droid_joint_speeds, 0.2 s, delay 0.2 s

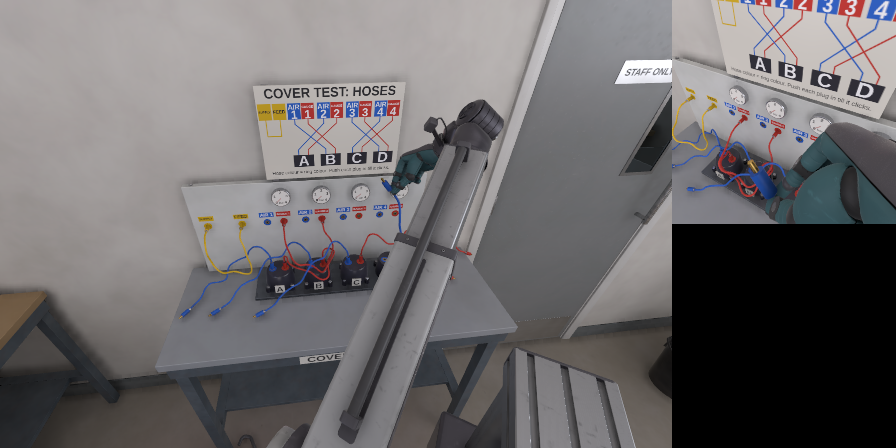R joints 95 118 184 44 -111 -14, 141 -563 1339, 32 47 -82, 66 -74 -17, 0, tips 17 45 123, 16 61 122, 6 34 73, -8 29 63, -16 29 72. Torso joints 699. Base. Head -64 35. Camera -10 90 1696, 35 -74 -58, -90 -43 0

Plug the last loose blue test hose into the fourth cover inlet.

[0.18, -0.07, 0.080, 0.02, -0.09, -0.18, 1.00, 0.000, 0.000, 0.000, 0.000, 0.000, 0.000, 0.000, 0.000, 0.000, 0.000, 0.000, 0.000, 0.000, 0.000, 0.000, 0.000, 0.000, 0.000, 0.00, 0.00, 0.00]
